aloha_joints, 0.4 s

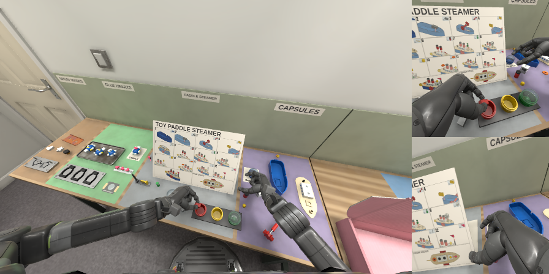R joints -24 33 -15 132 -3 -43 93, 350 -171 109, 42 63 -65, 83 -55 0, 40, tips 15 9 125, 15 84 125, 6 43 75, -10 40 66, -21 39 60. L joints 23 51 -74 130 6 -43 90, 273 37 76, -11 -58 -81, -98 18 0, 0, tips 15 -35 124, 16 -57 126, 6 -44 68, -10 -41 61, -21 -40 55. Torso joints 384. Base. Head -1 46. Camera 70 -1 677, 70 -1 -72, -1 -100 0
[0.406, 0.895, -1.286, 2.265, 0.105, -0.749, 1.578, 0.00, 0.015, -0.035, 0.124, 0.016, -0.057, 0.126, 0.006, -0.044, 0.068, -0.010, -0.041, 0.061, -0.021, -0.040, 0.055, -0.415, 0.577, -0.257, 2.304, -0.054, -0.754, 1.620, 0.42, 0.015, 0.009, 0.125, 0.015, 0.084, 0.125, 0.006, 0.043, 0.075, -0.010, 0.040, 0.066, -0.021, 0.039, 0.060, 0.384, 0.000, 0.000, 0.000, -0.011, 0.801]

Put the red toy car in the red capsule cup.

[0.338, 0.834, -1.288, 2.189, 0.020, -0.720, 1.585, 0.00, 0.016, -0.040, 0.123, 0.016, -0.053, 0.124, 0.006, -0.044, 0.068, -0.010, -0.041, 0.061, -0.021, -0.040, 0.055, -0.415, 0.577, -0.257, 2.305, -0.054, -0.754, 1.620, 0.42, 0.015, 0.009, 0.125, 0.015, 0.084, 0.125, 0.006, 0.043, 0.075, -0.010, 0.040, 0.066, -0.021, 0.039, 0.060, 0.384, 0.000, 0.000, 0.000, -0.011, 0.801]
